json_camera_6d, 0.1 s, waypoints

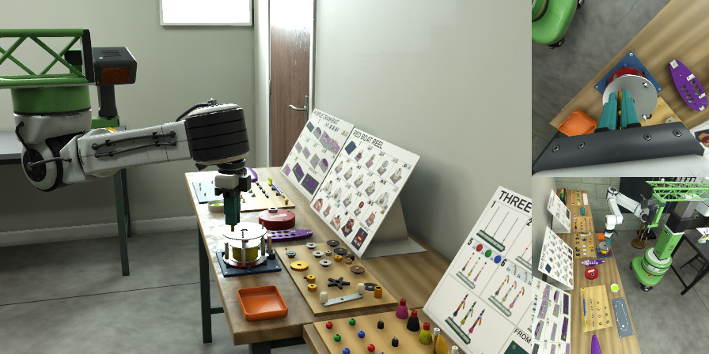R -82 105 1256, 1 96 27, 33 -26 91, 9. Base. Camera 564, -1 -96 -27
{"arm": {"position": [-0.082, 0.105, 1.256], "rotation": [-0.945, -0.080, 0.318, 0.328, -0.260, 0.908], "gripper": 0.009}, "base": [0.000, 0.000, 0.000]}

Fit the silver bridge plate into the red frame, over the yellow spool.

{"arm": {"position": [-0.082, 0.113, 1.258], "rotation": [-0.945, -0.079, 0.318, 0.327, -0.261, 0.908], "gripper": 0.000}, "base": [0.000, 0.000, 0.000]}
